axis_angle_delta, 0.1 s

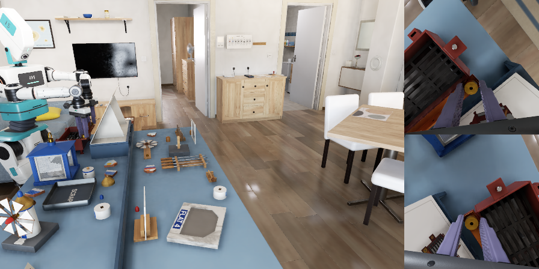R 622 -237 120, 0 0 -100, -95 31 0, 33. L 535 -15 120, 0 0 -100, 20 98 0, 33. Base. Camera 1550 -1543 640, -16 93 -34, 99 17 -1

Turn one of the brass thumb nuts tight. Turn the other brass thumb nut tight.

right rotation: 0.00 0.00 1.00 26.5
left position: 0.0 0.0 0.0; rotation: 0.00 -0.02 1.00 26.5
base: 0.0 0.0 0.0
